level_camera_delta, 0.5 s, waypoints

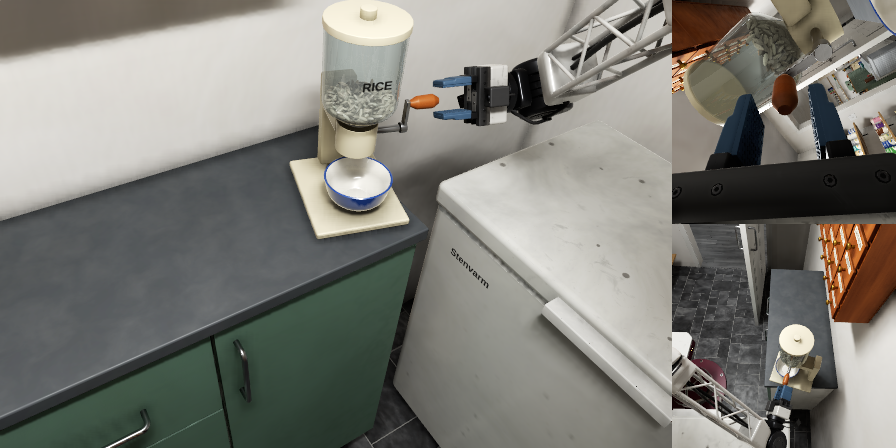R 207 457 780, -96 0 -29, 13 89 -43, 40. Camera 649, 4 70 72, 100 -6 0

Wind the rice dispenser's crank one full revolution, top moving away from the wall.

R461500488494500498493
